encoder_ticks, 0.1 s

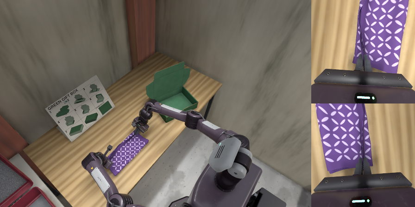R joints 68 17 -61 34 -68 -12 5, 679 -141 811, 20 33 -92, 98 -5 19, 3. L joints 68 17 -64 35 -68 -10 8, 676 133 811, 19 -34 -92, -98 -5 -18, 3. Torso joints 707. Base. Camera 98 376 2073, 40 -50 -77, -77 -63 1
2816,2243,1355,2440,1273,1915,2111,3,2824,2240,1325,2446,1273,1940,2136,3,707,0,0,2048

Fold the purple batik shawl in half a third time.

2823,2233,1352,2420,1270,1917,2106,14,2825,2239,1324,2443,1273,1941,2134,14,707,0,0,2048
